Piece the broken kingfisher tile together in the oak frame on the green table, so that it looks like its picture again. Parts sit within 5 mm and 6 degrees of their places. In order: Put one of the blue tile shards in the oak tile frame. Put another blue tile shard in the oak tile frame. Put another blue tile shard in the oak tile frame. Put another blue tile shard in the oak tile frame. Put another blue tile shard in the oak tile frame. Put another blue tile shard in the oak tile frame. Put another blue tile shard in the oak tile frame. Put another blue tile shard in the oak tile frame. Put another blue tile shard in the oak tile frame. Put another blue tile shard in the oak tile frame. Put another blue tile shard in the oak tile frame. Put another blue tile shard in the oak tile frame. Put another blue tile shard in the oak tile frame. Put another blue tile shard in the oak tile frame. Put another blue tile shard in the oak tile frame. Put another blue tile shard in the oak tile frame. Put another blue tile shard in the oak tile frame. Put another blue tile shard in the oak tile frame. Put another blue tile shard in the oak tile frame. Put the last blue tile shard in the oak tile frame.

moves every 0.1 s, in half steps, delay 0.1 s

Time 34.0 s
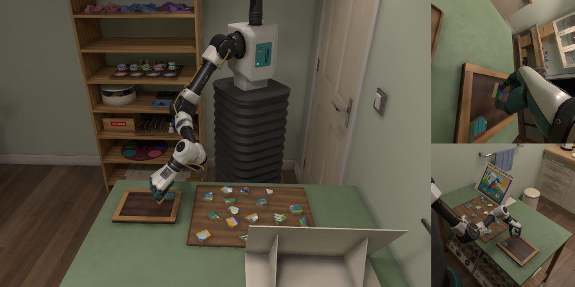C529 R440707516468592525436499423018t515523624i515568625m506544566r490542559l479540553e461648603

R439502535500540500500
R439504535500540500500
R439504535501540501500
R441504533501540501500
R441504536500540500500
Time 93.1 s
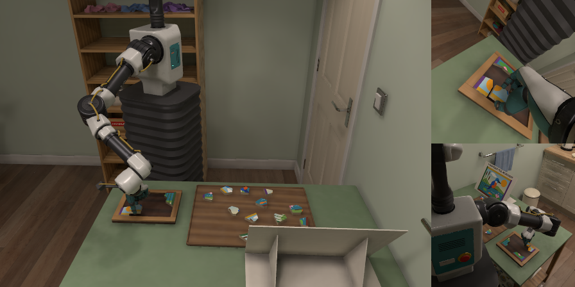C529 R420713507500600501493499600021t515521624i515570625m506544567r490541559l479540554e386622536

hold
R501498504497502500500
R501502504496502501500
R501510504496502501500
R501518504
R500514503
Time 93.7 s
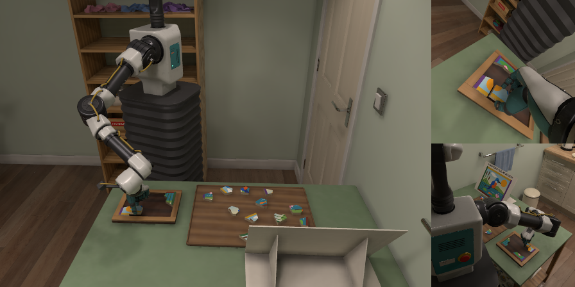C529 R420715507500600499494501600021t515521624i515570625m506544567r490541559l479540554e386622536

R501506501
R500500500
hold
R500496500
R499496499
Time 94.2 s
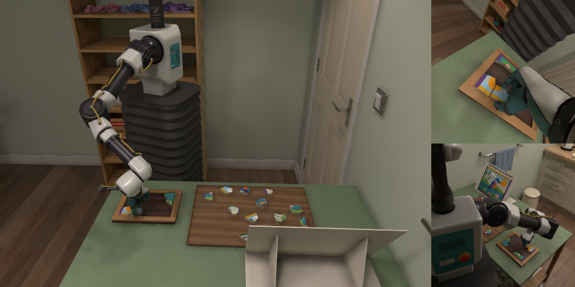C529 R420717507500600499494501600021t515521624i515570625m506544567r490541559l479540554e387626538

hold
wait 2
Rt500503500i500498500
Rt500501500i500500501
Rt500498500i500502500
Rt500495500i500504500
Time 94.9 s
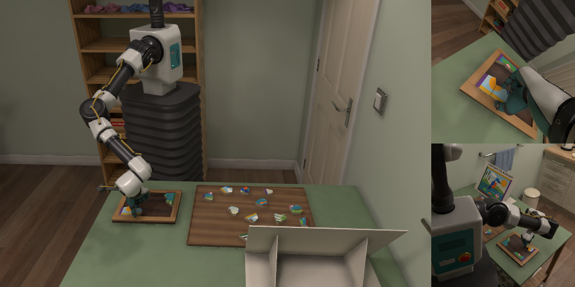C529 R420717507500600499494501600022t515521624i515571626m506544567r490541559l479540554e387626538

hold
Rt500497500i500504500m500500501r500500501l500500501
Rm500500504r500499504l500499502
Rm500500505l501498503
Ri500501500m500500505r500499504l501498503
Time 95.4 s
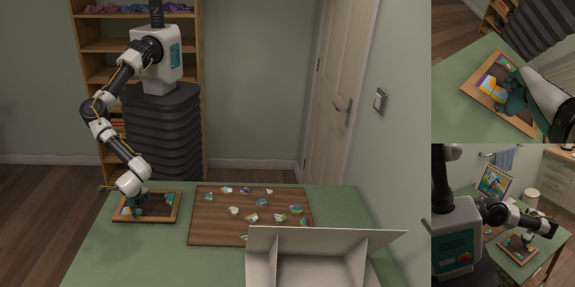C529 R420717507500600499494501600028t515516624i515576626m506544568r490541560l478540554e387626538

Rm500500504r500501503
Rr500500502l500500502
Rr500500502
hold
Rl500501501
R501496501r500500501
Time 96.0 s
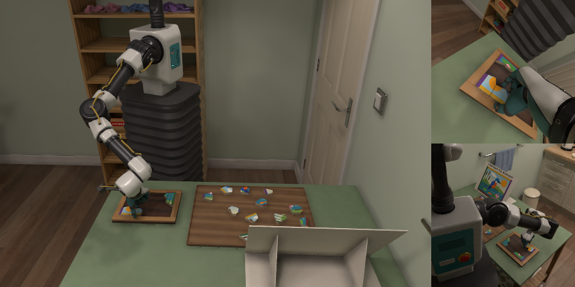C529 R420717507500600499494501600029t515516624i515577626m506543574r490540565l478539559e387626538

hold
R501488501
R501478501
R501468501
R504466504t500502500i500498500
R522468509500508500500i500499500
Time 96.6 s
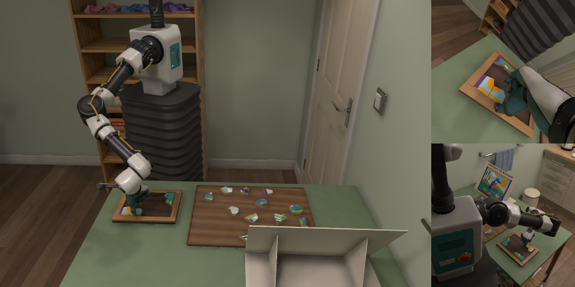C529 R420713506500600499494501600029t515516624i515577626m506543574r490540566l478539559e386622536

R549474515500516500500
R583478524500528500500
R608480531501536499500
R619482534501542499500
R622486534501542499500
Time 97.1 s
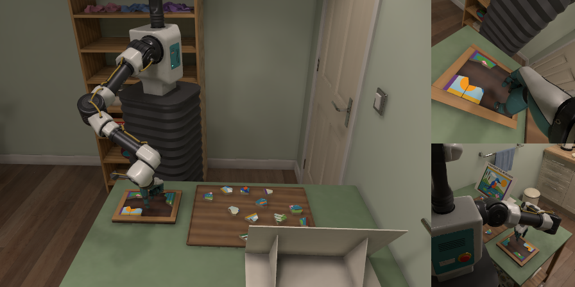C529 R437708511499600499514501599027t515518624i515576626m506543574r490540566l478539559e387620534

R621488533500542500500
R620490535500542500500
R619492534500542500500
R619494534500542497500
R622494534500542497500
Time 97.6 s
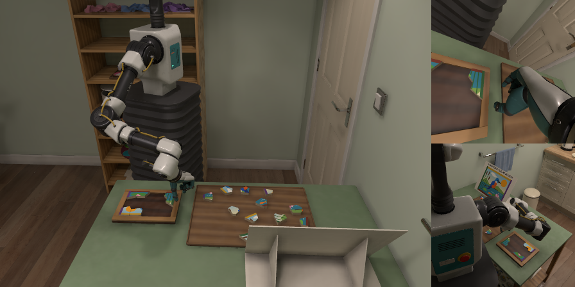C529 R470706519499600500551500586027t515518624i515576626m506543574r490540566l478539559e398637541

R620496535499542499500
R619498534500542500500
R619500534499540499500
R621500533500542497500
R619502534499540499500
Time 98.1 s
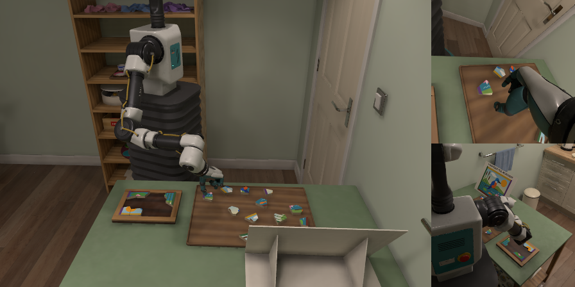C529 R500706527500600501578500562027t515518624i515576626m506543574r490540566l478539559e418653554

R616504534499542499500
R618504535499542499500
R619506534499542499500
R618508533499540499500
R616512534499540499500
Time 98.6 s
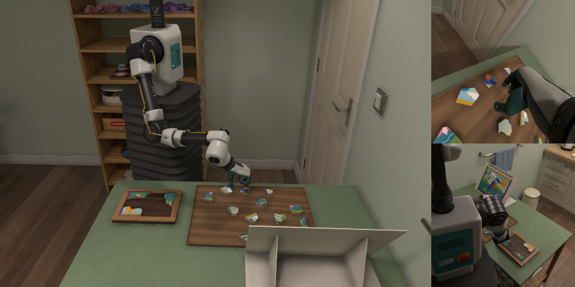C529 R527707534501600501594499535027t515518624i515576626m506543574r490540566l478539559e438659567

R613514534497540500500
R605514531497538500500
R590514526497532500500
R564514519497524497500
R541514514497516497500
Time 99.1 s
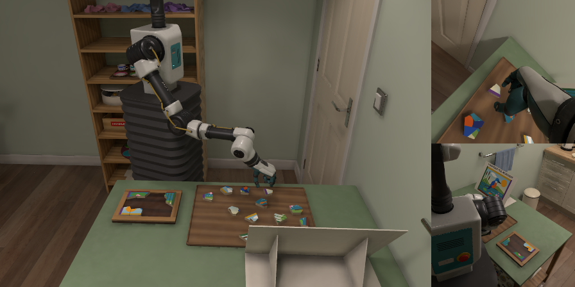C529 R554711541501600501600499503027t515518624i515576626m506543574r490540566l478539559e464654581

R517510506
hold
R499498501499502501500
hold
R498496504500500500500
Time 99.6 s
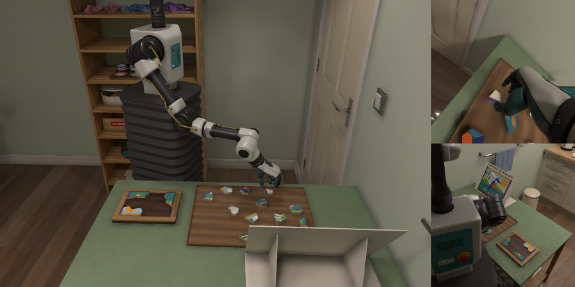C529 R557713541501600500600499499027t515518624i515576626m506543574r490540566l478539559e466653582

hold
R499498501
hold
hold
R499510501
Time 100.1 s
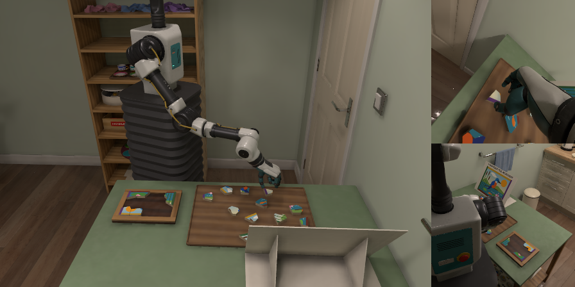C529 R557713541502600500600498499027t515518624i515576626m506543574r490540566l478539559e466653582

R497524500
R497528500
R499520501
R500512503
R498506504
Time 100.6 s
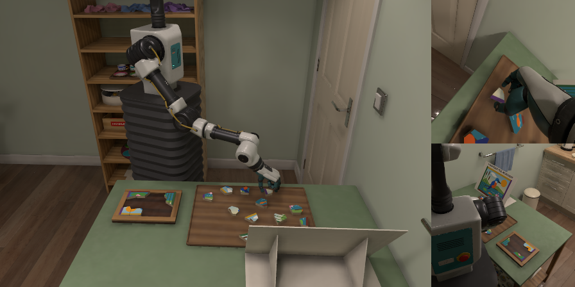C529 R556719541502600500600498499027t515518624i515576626m506543574r490540566l478539559e467652582

R500502503
hold
R499496501
Rt500505500i500494500
hold
